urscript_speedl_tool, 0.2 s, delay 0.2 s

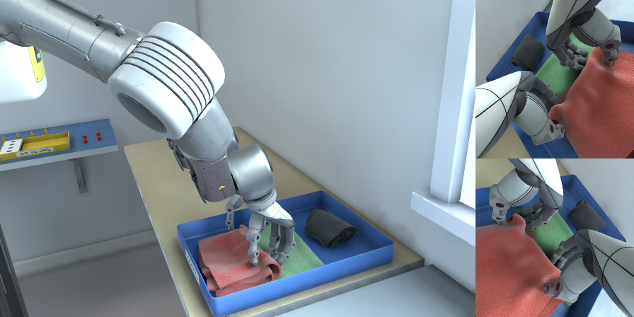R 22 532 759, -23 95 -20, 71 31 64, 36, tips 14 24 134, 25 77 135, 6 76 135, -11 75 132. L -22 533 875, -31 95 0, -95 -31 0, 36, tips 14 -24 134, 25 -75 135, 6 -76 136, -11 -76 131. Base. Camera 571, -2 37 93, 100 6 0

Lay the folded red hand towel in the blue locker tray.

speedl(in_tool([-0.002, 0.002, -0.006, 0.00, 0.00, 0.00]), a=5) # right
rq_move(171) # right
set_thumb([0.000, 0.000, 0.000]) # right
set_index([0.000, 0.000, 0.000]) # right
set_middle([0.000, 0.000, 0.000]) # right
set_ring([0.000, 0.000, 0.000]) # right
speedl(in_tool([-0.003, -0.002, -0.006, 0.00, 0.00, 0.00]), a=5) # left
rq_move(167) # left
set_thumb([0.000, 0.000, 0.000]) # left
set_index([0.000, 0.000, 0.000]) # left
set_middle([0.000, 0.000, 0.000]) # left
set_ring([0.000, 0.000, 0.000]) # left
set_base([0.000, 0.000, 0.00])
